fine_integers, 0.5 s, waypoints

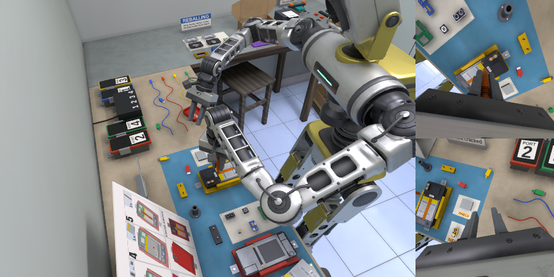R 435 -243 913, 39 32 -86, 63 -78 0, 30. L 395 -16 900, 0 0 -100, 79 -61 0, 14. Base. Camera 523 553 1615, -12 -69 -71, -98 20 -3
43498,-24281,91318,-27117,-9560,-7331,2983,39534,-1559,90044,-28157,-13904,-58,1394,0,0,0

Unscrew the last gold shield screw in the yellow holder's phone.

43528,-24314,91320,-27117,-9561,-7331,2983,40137,-5001,90027,-30136,-9062,-29,0,-3,0,0
